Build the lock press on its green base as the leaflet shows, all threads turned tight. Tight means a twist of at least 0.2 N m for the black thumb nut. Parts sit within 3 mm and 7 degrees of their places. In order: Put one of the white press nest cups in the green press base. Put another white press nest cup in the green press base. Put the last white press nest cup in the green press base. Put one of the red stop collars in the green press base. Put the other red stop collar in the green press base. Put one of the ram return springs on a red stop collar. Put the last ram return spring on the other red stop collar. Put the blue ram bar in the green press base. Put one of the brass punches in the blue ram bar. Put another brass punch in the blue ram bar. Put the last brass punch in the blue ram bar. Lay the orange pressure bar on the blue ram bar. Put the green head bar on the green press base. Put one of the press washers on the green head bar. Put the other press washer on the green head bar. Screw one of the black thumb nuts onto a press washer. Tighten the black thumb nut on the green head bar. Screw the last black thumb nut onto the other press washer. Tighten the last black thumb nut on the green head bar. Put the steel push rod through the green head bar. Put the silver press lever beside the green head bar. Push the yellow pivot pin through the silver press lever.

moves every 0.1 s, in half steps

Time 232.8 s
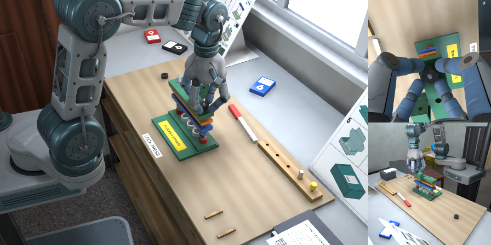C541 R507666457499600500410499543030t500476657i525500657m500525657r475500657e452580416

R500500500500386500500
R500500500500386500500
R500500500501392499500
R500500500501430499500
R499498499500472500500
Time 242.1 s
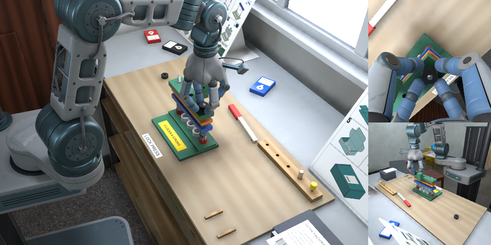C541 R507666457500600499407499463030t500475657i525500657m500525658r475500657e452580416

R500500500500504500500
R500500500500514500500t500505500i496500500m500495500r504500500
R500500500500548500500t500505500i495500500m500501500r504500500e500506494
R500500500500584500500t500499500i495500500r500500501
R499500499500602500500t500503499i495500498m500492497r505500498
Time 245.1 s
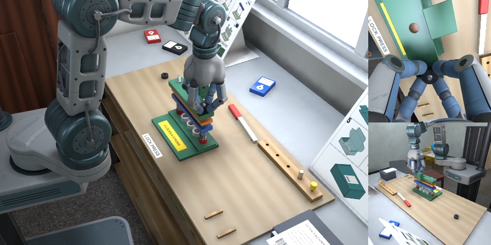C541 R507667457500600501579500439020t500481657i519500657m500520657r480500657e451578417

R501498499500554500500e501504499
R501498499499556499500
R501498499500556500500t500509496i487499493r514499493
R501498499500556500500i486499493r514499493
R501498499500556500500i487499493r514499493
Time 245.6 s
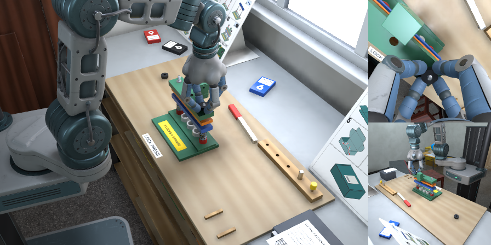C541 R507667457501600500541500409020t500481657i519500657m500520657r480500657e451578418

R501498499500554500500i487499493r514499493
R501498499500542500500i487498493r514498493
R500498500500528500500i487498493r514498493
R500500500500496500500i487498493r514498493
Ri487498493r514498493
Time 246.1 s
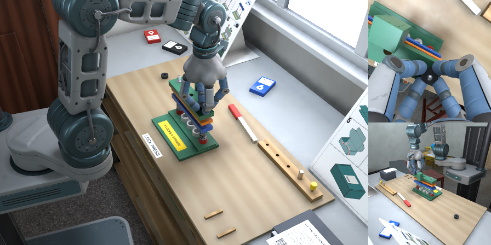C541 R507667457500600500522500403020t500481657i519500657m500520657r480500657e451578418

Rt500509495i487498493r514498493
Ri487498493r514498493
Ri487498493r514498493
R500500500500502500500t500510495i485498492m499483492r516498492
R500498500500506500500t500514493i479498489m499478488r522498488
R500498500500512500500i479498488m499477487r522498487
R500500500500516500500i478498488r522498487
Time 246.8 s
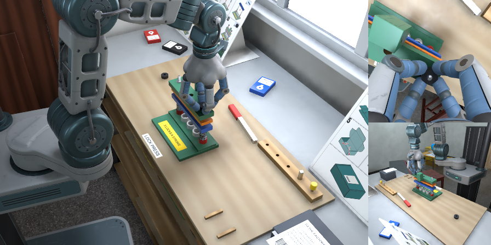C541 R507667457500600500520500402019t500481657i519500656m500520657r480500657e451578418

R500498500500516500500i479498488r522498487
Ri479498488r522498487
Ri479498488r522498487
Ri479498488r522498487
Ri479498488r522498487
Ri479498488r522498487
Rt500508496i488499494m500487494r513499494
Rt500501500i499500500m500499500r501500500
Rt500498500i502500500m500502500r498500500
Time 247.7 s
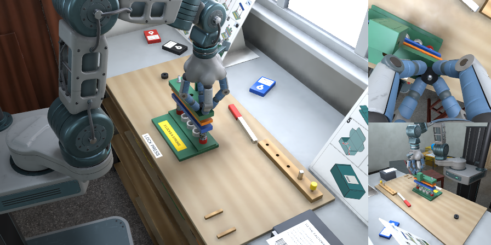C541 R507667457500600500514500401021t500480657i520500657m500520657r480500657e451578418

Rt500496500i504500500m500504500r496500500
Rt500494499i506500499m500506499r494500499
R500500500500502500500t500494500i506500500m500506500r494500500
Rm500504500r496500500
Rt500498501i502500501
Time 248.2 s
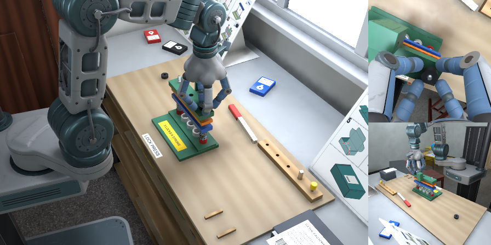C541 R507667457500600500512500401036t500473657i527500657m500528657r472500657e451578418

hold
hold
R500492500
R500476500
R499456504500496500500
R494434516500488500500
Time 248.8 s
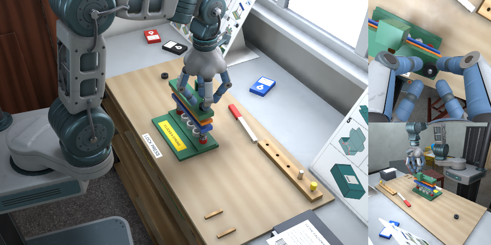C541 R507660457501600500514500401036t500472658i527500658m500528657r472500657e450577418

R487434535500472500500
R480456555500454500500
R475484572500440500500
R474500579499436501500
R471506579499434501500
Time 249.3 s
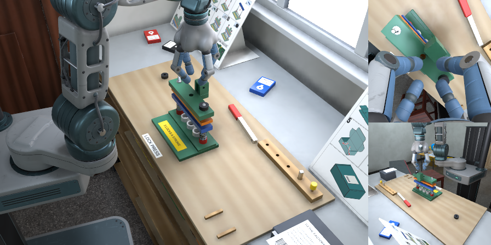C541 R501653473500600500557500418036t500472658i527500658m500528657r472500657e449577423

R471510579501434501500
R471510579501434501500
R472512578500436500500
R472516578500436500500
R472520578500436500500
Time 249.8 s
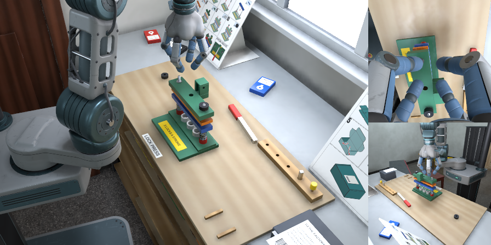C541 R494656494500600500593500464036t500472658i527500658m500528657r472500657e453579435

R474524576501436501500
R474528576501436501500
R472532575501438499500
R472536575501438499500
R474540573500438500500e510526558
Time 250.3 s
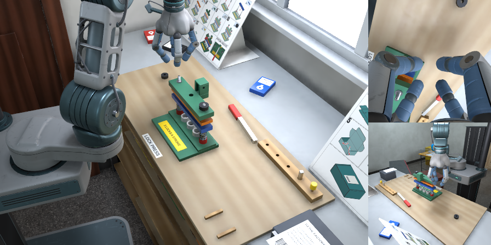C541 R487664514500600500598500520036t500472658i527500658m500528657r472500657e455582449

R475544572500440500500
R473546571501440501500
R474546573501440501500
R475548572501442499500
R475548572501442499500
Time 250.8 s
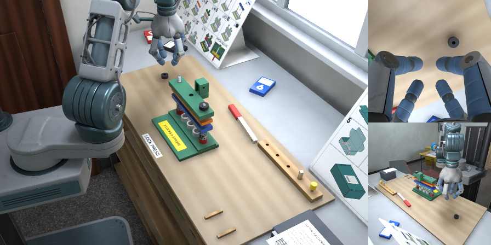C541 R480677532500600499574501568036t500472658i527500658m500528657r472500657e457590466

R475548569501442499500
R476548568500444500500
R481552553500454500500
R489558533501472501500
R496554513503488500500
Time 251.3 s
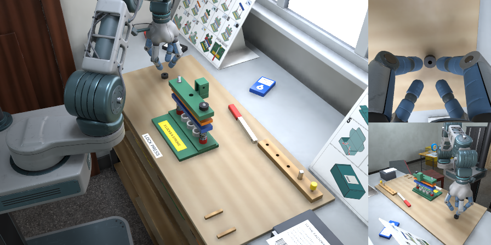C541 R476690546500600499542501591036t500472658i527500658m500528657r472500657e457598482

R499542501
R497524500
R500510500500500500500
hold
hold
hold
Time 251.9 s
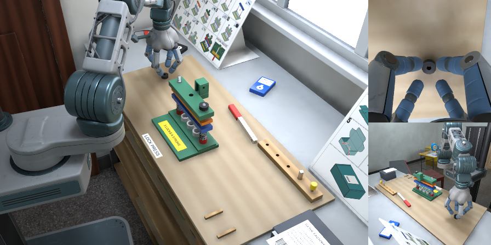C541 R475695546500600500542500591036t500472658i527500658m500528657r472500657e457600483

R500514500
R500530497
R500534497
R499528499
R500516500
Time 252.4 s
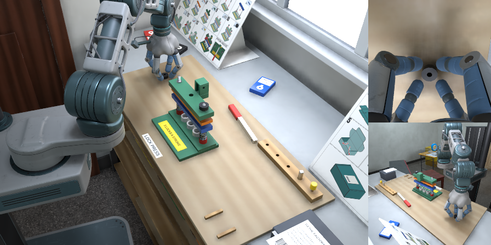C541 R475701546500600500542500591036t500472658i527500658m500528657r472500657e457603485

hold
hold
hold
R500500500500498500500
hold
hold
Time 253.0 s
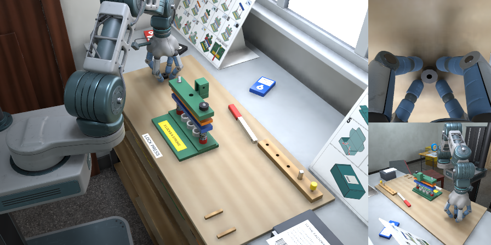C541 R475702546500600500541500591036t500472658i527500658m500528657r472500657e457603485

Rt500505500i495500500m500495500r504500500
hold
Rt500505500i495500500r504500500
Rt500505500i495500500m500495500r504500500
Rt500505500i495500500m500495500r504500500
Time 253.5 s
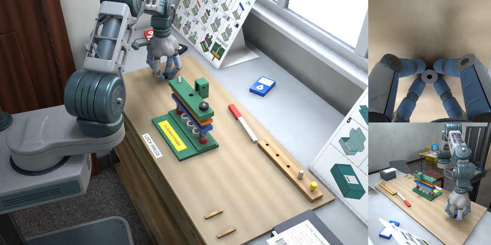C541 R475702546500600500541500591024t500479658i521500658m500522658r477500657e457603485

Rt500503500i495500500m500495500r504500500
Rt500502499i497500499m500497499r502500499
Rt500506496i491500495m500491495r508500496
Rt500510495i486500492m500486492r513500493
Rt500510495i485500492m500484492r515500493
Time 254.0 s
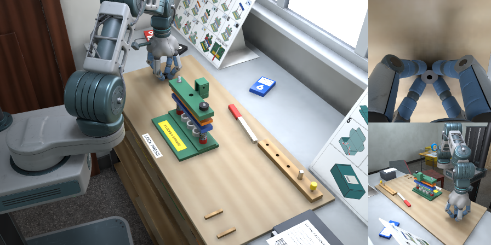C541 R475702546500600500541500591021t500480657i519500657m500520657r479500657e457603485

R500490500i486500493m500485493
R500476500r513500494
R502458491500490500500
R505442480500472500500e498480463
R508440464500454500500e499474453
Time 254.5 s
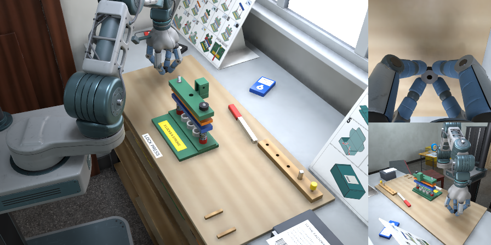C541 R476692543500600500528500596020t500481657i519500657m500520657r479500657e457600481

R513448453500438500500
R515456448500428500500
R515458446499424501500
R515458446499424501500
R515460446499426499500
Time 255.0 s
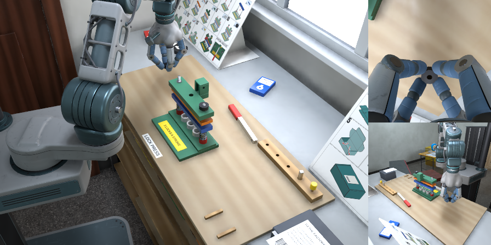C541 R480681530500600500465500594020t500481657i519500657m500520657r479500657e457592467

R515460446499426499500
R513460444500426500500
R515460446499424501500
R515460446497424500500
R515458446499424499500
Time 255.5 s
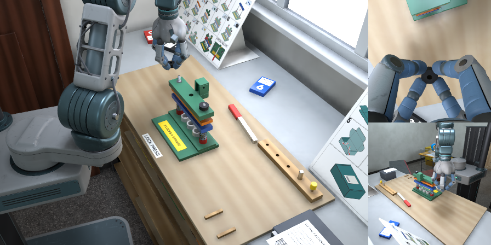C541 R484670515501600500414501551020t500481657i519500657m500520657r479500657e456586453

R515460446500426500500
R515460446500426500500
R515460446499424501500
R513458447497424500500
R515460446499426499500
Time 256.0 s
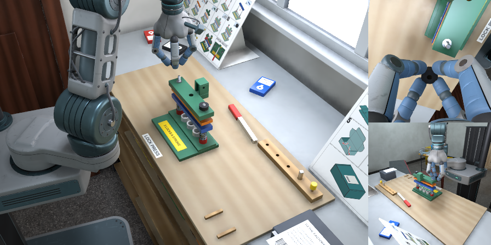C541 R487660501501600500401501486020t500481657i519500657m500520657r479500657e453581440

R513460447500426500500
R513462447500428500500
R512482457500440500500
R509516473500460500500
R504536487500480500500
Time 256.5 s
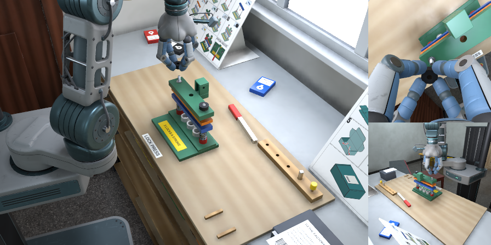C541 R490657490501600501420501440020t500481657i519500657m500520657r479500657e451579430

R501534496
R500522497
R500510500499500499500
hold
hold
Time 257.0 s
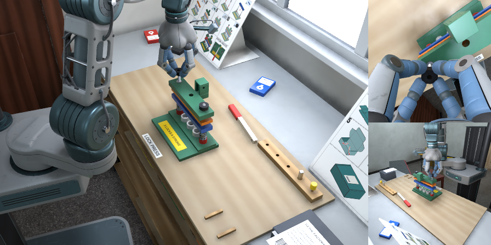C541 R490661490501600500421501439020t500481657i519500657m500520657r479500657e451579431

hold
R501500499
R501504499
R503508497
R501510499
R500512500
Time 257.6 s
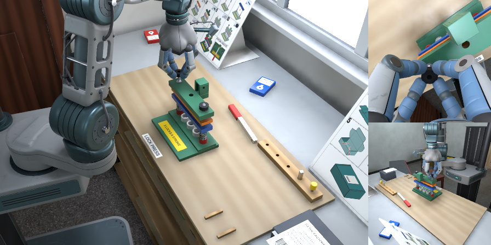C541 R490662490501600500421501439020t500481657i519500657m500520657r479500657e451580431

R500512500
R500512500
R500510500
R500510500
hold
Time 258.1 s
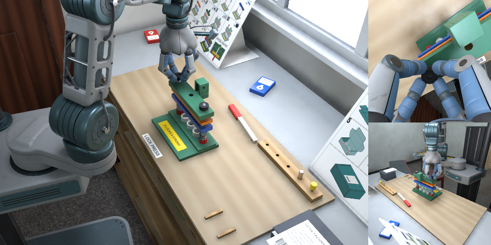C541 R490665490501600500421501439020t500481657i519500657m500520657r479500657e452580432

hold
hold
R500500500500546500500e501506499
R500500500500594500500
R500500500500616500500
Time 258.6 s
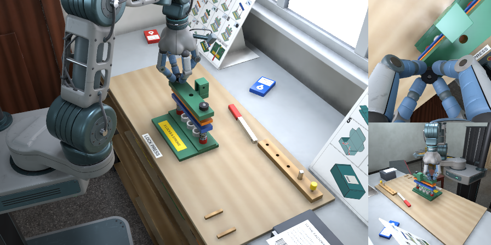C541 R490665490501600500406501467020t500481657i519500657m500520657r479500657e452581432

R500500500500616500500
R500500500500616500500
R501500501500618500500
R501500501500618500500t500509496m499485492r514500493
R501500501500616500500
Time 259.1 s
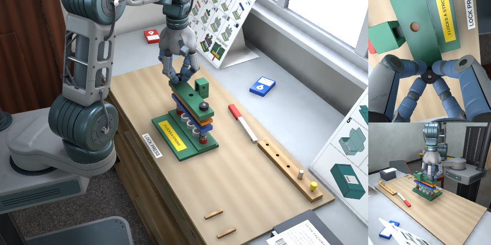C541 R490665490500600499424501565020t500481657i519500657m500520657r479500656e452580432

R501500501500616500500
R501500501500618500500m499485493
R503500500500618500500e501502499
R503500500500618500500
R503500500500618500500
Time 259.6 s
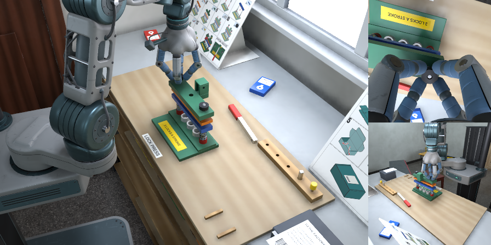C541 R490665490499600499518501598020t500481657i519500657m500520657r479500656e452580432

R503500500500618500500
R503500500500618500500
R503500500500616500500
R503500500500616500500
R504500498500618500500e501502496
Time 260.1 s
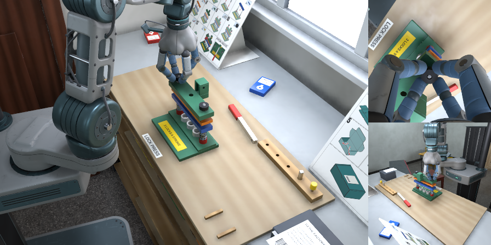C541 R490665490499600500594501534020t500480657i519500657m500520657r479500656e452579433

R503500497500618500500
R503500497500618500500
R501500499500618500500
R501500499500618500500
R501500499500618500500
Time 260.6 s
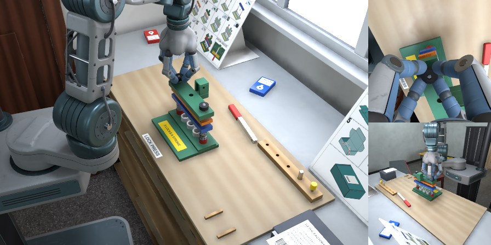C541 R490665490499600501576501435020t500480657i519500657m500520657r479500656e452579432

R501500499500618500500
R501500499500616500500
R501500499500610500500e501502499
R501500499500580500500
R500500497500548500500
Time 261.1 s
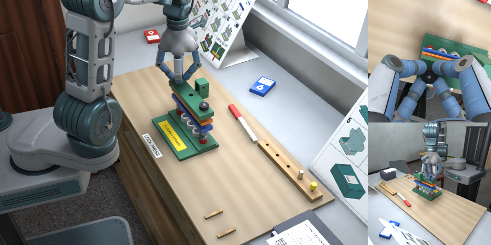C541 R490665490500600501491501400020t500480657i519500657m500520657r479500656e452579432

R501500499500530500500
R501500499500526500500
R501500499500526500500
R500500500500526500500
R500500500500526500500
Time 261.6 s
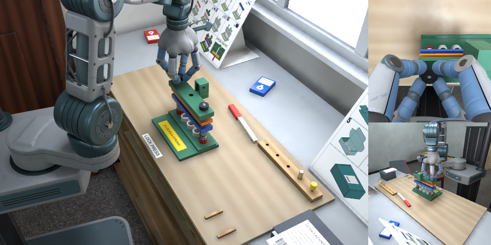C541 R490665490501600501466501406020t500480657i519500657m500520657r479500656e451578432

R504500498500526500500e495494509
R501500499500524500500e484488518
hold
R499500499500504500500
hold
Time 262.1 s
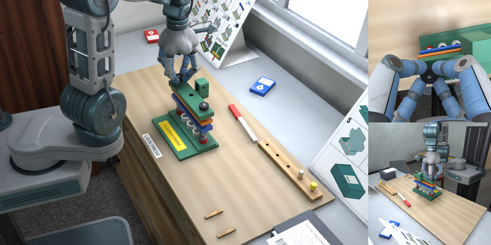C541 R490665490501600501452501412020t500480657i519500657m500520657r479500656e449577434

hold
R500500500500496500500t500506497i490499495m499490495r510499495
R500500500500486500500t500502499i497500499m500497499r503500499
R500500500500448500500t500499500i501500500m500501500r499500500
R500500500500408500500t500497500i503500500m500503500r497500500
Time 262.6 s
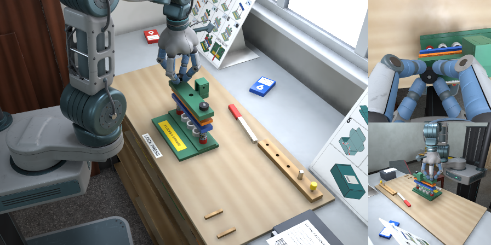C541 R490665490500600501466501406022t500479657i520500657m500521657r478500657e449577434

R500502500500386500500t500497500r497500500
R500500500500382500500m500502500
R500500500500382500500i503500500r501500500
R500500500500382500500t500499500i502500500
R500500500500382500500i502500500m500501500r501500500
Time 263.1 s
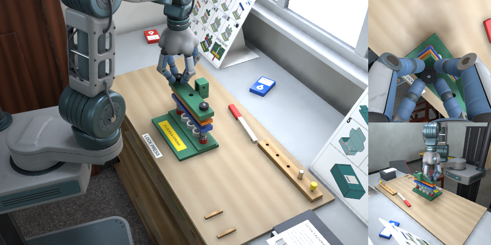C541 R490666490499600501564501423028t500476657i523500657m500523657r476500657e451577434

R500500500500382500500t500499500r499500500
R500500500500382500500i501500500
R500500500500382500500m500501500
R500500500500382500500r499500500
R500500500500382500500r499500501
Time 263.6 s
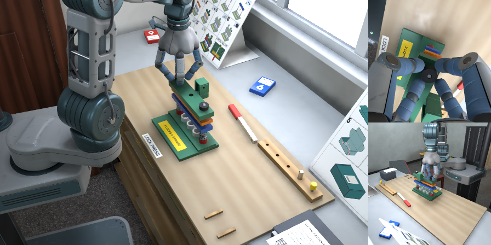C541 R490666490499600500598501518030t500475657i525500657m500525657r475500657e451578434

R500500500500382500500
R500500500500384500500
R500500500500384500500
R500500500500382500500
R500500500500382500500
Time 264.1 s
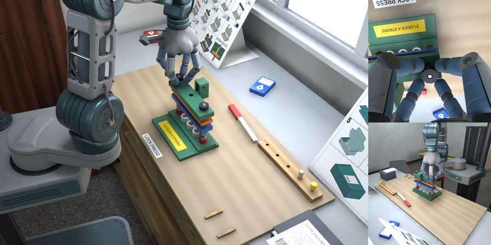C541 R490666490500600499533501594030t500475657i525500657m500525657r475500658e452578434

R500500500500382500500
R500500500500382500500
R500500500500382500500
R500498500500382500500
R500498500500382500500
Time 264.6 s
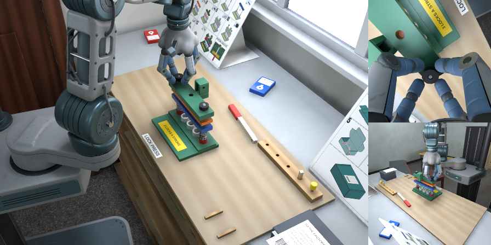C541 R490666490500600499434500575030t500475657i525500657m500525657r475500658e452579433

R500500500500382500500
R500500500501384499500
R500500500501384499500
R499500499500382500500e501506493
R500500500500382500500
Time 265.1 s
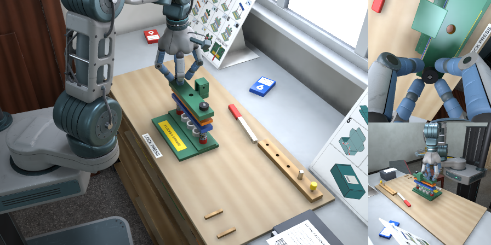C541 R490666490501600500402501479030t500475657i525500657m500525657r475500658e452579432

R500500500500390500500
R500500500500428500500
hold
hold
hold
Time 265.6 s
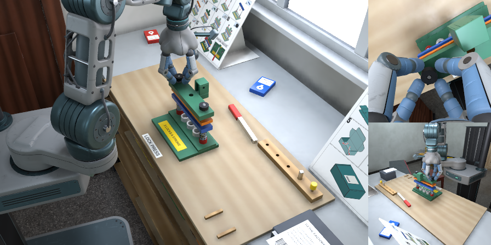C541 R490666490500600500426500433030t500475657i525500657m500525657r475500658e452580432

hold
hold
R500500500500504500500t500504500i496500500m500496500r505500500
R500500500500514500500
R500500500500552500500t500505500i496500500m500496500r506500500
R500500500500590500500t500505500i496500500m500496500r503500500
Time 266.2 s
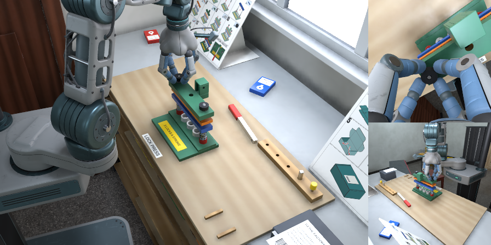C541 R490666490500600500416500446023t500479657i521500657m500522657r478500658e452579432

R500500500500610500500t500499500i496500500m500496500r500500499
R500500500500616500500t500501500i499500500m500499500r503500499
R500500500500618500500t500505498i495500497m500494497r509500496
R501500501500616500500t500509496i489500495m500488494r515500494
R501500501500616500500t500511495i485500493m500484492r518500492
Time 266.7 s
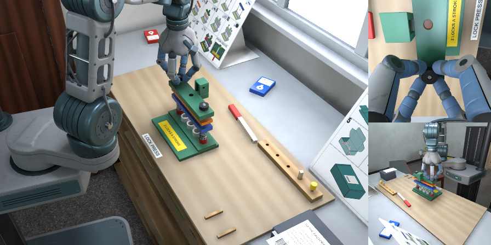C541 R490666490500600500410500543021t500481657i519500657m500521658r480500658e452579433

R501500501500616500500i485500493
R501500501500616500500r516500492e504504501
R501500501500616500500
R501498501500616500500
R501500501500616500500
